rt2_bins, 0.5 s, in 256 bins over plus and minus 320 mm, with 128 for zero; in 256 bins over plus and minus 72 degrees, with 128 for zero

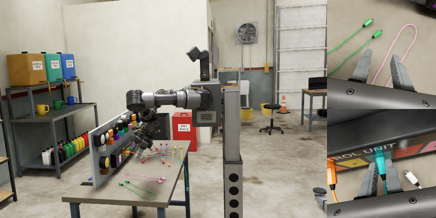R 644 -233 894, 61 -3 -79, -5 -100 0, 14. L 479 201 983, 50 0 -87, 0 -100 0, 33. Base. Camera 23 1906 1584, 16 -97 -17, -99 -15 -5

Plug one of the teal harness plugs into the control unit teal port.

0 128 128 128 128 128 128 238 128 128 128 128 128 128 179 128 128 128
